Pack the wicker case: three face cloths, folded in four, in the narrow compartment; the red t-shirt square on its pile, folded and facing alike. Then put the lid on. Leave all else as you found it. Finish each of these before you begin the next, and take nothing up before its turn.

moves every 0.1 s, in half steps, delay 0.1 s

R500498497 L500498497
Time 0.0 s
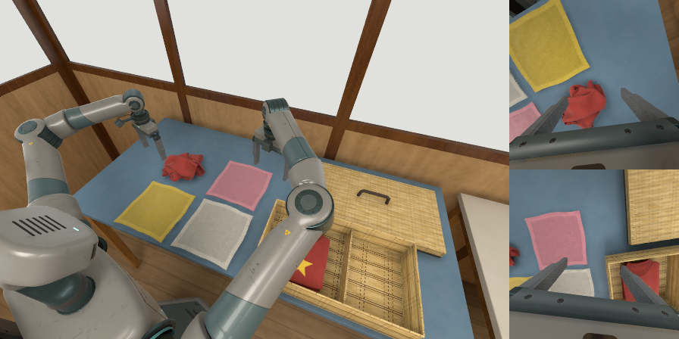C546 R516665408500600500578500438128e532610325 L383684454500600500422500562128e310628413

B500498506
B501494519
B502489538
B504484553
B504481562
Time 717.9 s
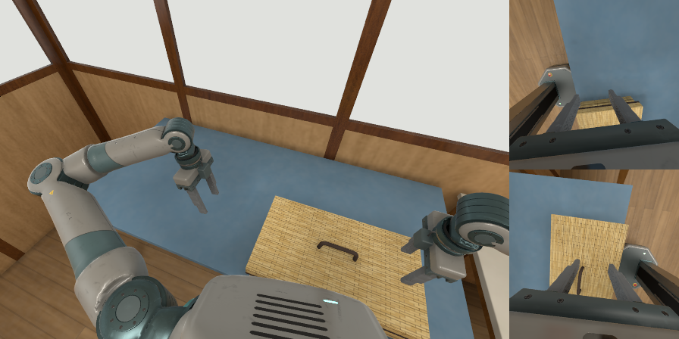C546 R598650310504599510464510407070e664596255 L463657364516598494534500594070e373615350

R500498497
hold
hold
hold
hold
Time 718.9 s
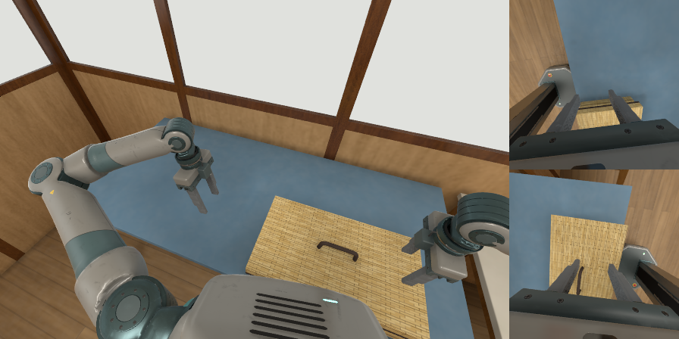C546 R598650310504599509464510407070e664596255 L463657364516598494534500594070e373615350

done
